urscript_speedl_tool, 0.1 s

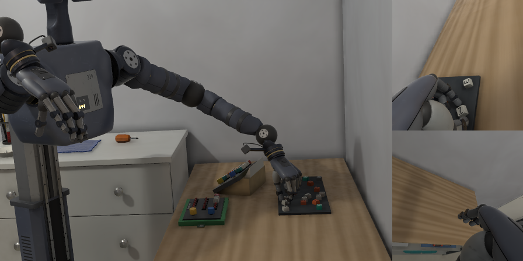R -285 233 1178, 0 100 0, 85 0 -52, 96, tips 15 -12 123, 21 106 124, 4 106 125, -13 107 122, -28 104 102. L 242 650 1895, 0 100 0, -52 0 86, 11, tips 15 -28 124, 16 -65 125, 6 -43 74, -10 -40 66, -22 -39 59. Base. Camera 675, -2 21 98, 100 7 0

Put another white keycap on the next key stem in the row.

speedl(in_tool([0.000, 0.000, 0.000, 0.00, 0.00, 0.00]), a=5) # right
rq_move(0) # right
set_thumb([0.000, 0.000, 0.000]) # right
set_index([0.000, 0.000, 0.000]) # right
set_middle([0.000, 0.000, 0.000]) # right
set_ring([0.000, 0.000, 0.000]) # right
set_little([0.000, 0.000, 0.000]) # right
speedl(in_tool([0.000, 0.000, 0.000, 0.00, 0.00, 0.00]), a=5) # left
rq_move(236) # left
set_thumb([-0.001, -0.041, 0.000]) # left
set_index([0.001, 0.043, 0.000]) # left
set_middle([0.000, 0.000, 0.000]) # left
set_ring([0.000, 0.000, 0.000]) # left
set_little([0.000, 0.000, 0.000]) # left
set_base([0.000, 0.000, 0.00])
